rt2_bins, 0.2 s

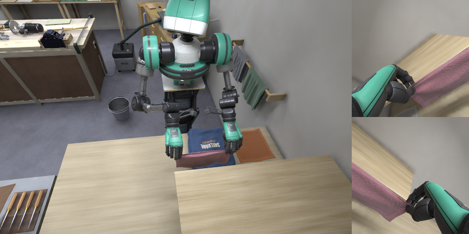R 557 -121 397, 30 -1 -95, 95 -1 30, 1, tips 15 42 123, 20 59 126, 4 57 125, -12 52 122, -28 53 110. L 559 117 399, 30 0 -95, -95 1 -30, 1, tips 17 -45 122, 22 -62 126, 4 -61 125, -12 -55 121, -27 -57 109. Base. Camera 929 -198 1126, -63 10 -77, 14 99 2

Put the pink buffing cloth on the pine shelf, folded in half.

0 141 128 123 129 123 128 255 128 128 128 128 128 128 128 128 128 128 128 128 128 128 128 141 127 123 127 122 130 255 128 128 128 128 128 128 128 128 128 128 128 128 128 128 128 128 128 128
